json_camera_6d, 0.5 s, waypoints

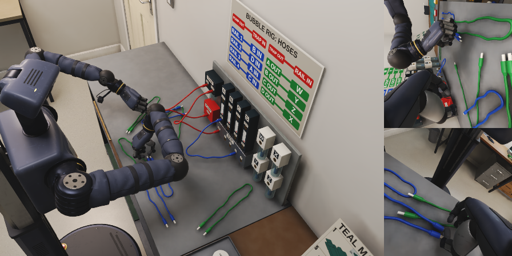R -197 124 1468, 18 71 69, -90 41 -19, 5, tips 17 32 107, 18 61 108, 6 44 73, -10 40 65, -21 39 59. L -214 -91 1561, 66 26 70, -43 -64 64, 12, tips 15 -28 124, 15 -66 125, 7 -44 74, -10 -40 66, -21 -39 59. Base. Camera 1157, 0 -71 -71
{"right": {"position": [-0.197, 0.124, 1.468], "rotation": [0.409, 0.580, -0.704, -0.895, 0.405, -0.186], "gripper": 0.005, "thumb": [0.017, 0.032, 0.107], "index": [0.018, 0.061, 0.108], "middle": [0.006, 0.044, 0.073], "ring": [-0.010, 0.040, 0.065], "little": [-0.021, 0.039, 0.059]}, "left": {"position": [-0.214, -0.091, 1.561], "rotation": [-0.617, 0.722, 0.314, -0.428, -0.642, 0.636], "gripper": 0.012, "thumb": [0.015, -0.028, 0.124], "index": [0.015, -0.066, 0.125], "middle": [0.007, -0.044, 0.074], "ring": [-0.010, -0.040, 0.066], "little": [-0.021, -0.039, 0.059]}, "base": [0.000, 0.000, 0.000]}

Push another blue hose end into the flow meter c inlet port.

{"right": {"position": [-0.200, 0.117, 1.461], "rotation": [0.409, 0.580, -0.705, -0.895, 0.404, -0.187], "gripper": 0.011, "thumb": [0.017, 0.028, 0.107], "index": [0.017, 0.065, 0.108], "middle": [0.006, 0.044, 0.074], "ring": [-0.010, 0.040, 0.066], "little": [-0.021, 0.039, 0.060]}, "left": {"position": [-0.214, -0.091, 1.561], "rotation": [-0.618, 0.721, 0.313, -0.426, -0.642, 0.638], "gripper": 0.013, "thumb": [0.015, -0.028, 0.124], "index": [0.015, -0.066, 0.125], "middle": [0.006, -0.044, 0.072], "ring": [-0.010, -0.040, 0.066], "little": [-0.021, -0.039, 0.059]}, "base": [0.000, 0.000, 0.000]}
